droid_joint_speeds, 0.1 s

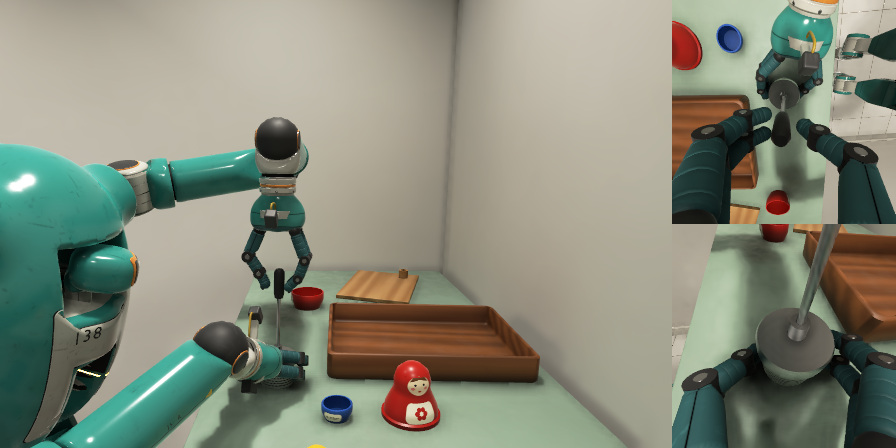R joints 51 39 -44 114 72 -50 58, 411 67 23, 9 84 -53, 99 -2 13, 54, tips 0 -28 145, 12 48 147, -12 39 147. L joints 108 51 -64 109 -78 99 -94, 419 68 184, 0 0 -100, -100 -4 0, 25, tips 0 22 145, 12 -21 146, -12 -21 146. Torso joints 444. Base. Camera 595 -676 404, -10 98 -16, 99 11 2

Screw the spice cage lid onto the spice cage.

[0.02, 0.01, 0.01, 0.02, -0.01, -0.01, 0.02, 0.69, 0.000, 0.000, 0.000, 0.000, 0.000, 0.000, 0.000, 0.000, 0.000, 0.20, 0.06, -0.21, -0.02, 0.11, -0.14, 1.95, 0.80, 0.000, 0.000, 0.000, 0.000, 0.000, 0.000, 0.000, 0.000, 0.000, -0.006, 0.000, 0.000, 0.00]
